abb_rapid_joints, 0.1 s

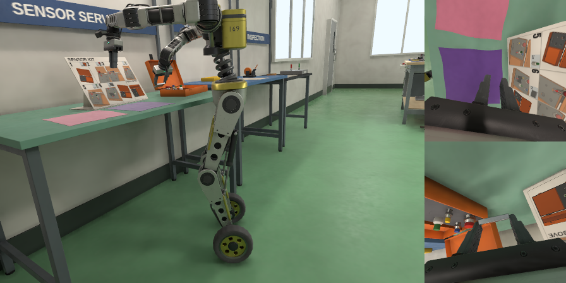R joints 90 62 -121 129 -142 93 128, 380 -349 920, 36 -54 -77, 79 61 -5, 55. L joints 89 -4 -82 53 -104 98 104, 540 -22 1031, 10 12 -99, 74 -67 -1, 20. Torso joints 458. Base. Camera 22 1366 1011, 3 -96 -28, -100 -1 -5
T_ROB_R: MoveAbsJ [90.1,62.4,-121.1,129.2,-141.5,93.1,128.4], vmax, fine, tool0;
T_ROB_R: g_MoveTo 54.5;
T_ROB_L: MoveAbsJ [89.3,-3.8,-82.4,53.5,-103.9,98.4,103.6], vmax, fine, tool0;
T_ROB_L: g_MoveTo 19.9;
Set_torso [458.0];
Set_base [0.0,0.0,0.0];

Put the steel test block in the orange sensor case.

T_ROB_R: MoveAbsJ [99.4,78.5,-115.9,127.3,-119.1,82.1,99.7], vmax, fine, tool0;
T_ROB_R: g_MoveTo 44.5;
T_ROB_L: MoveAbsJ [89.3,-3.8,-82.4,53.5,-104.0,98.4,103.6], vmax, fine, tool0;
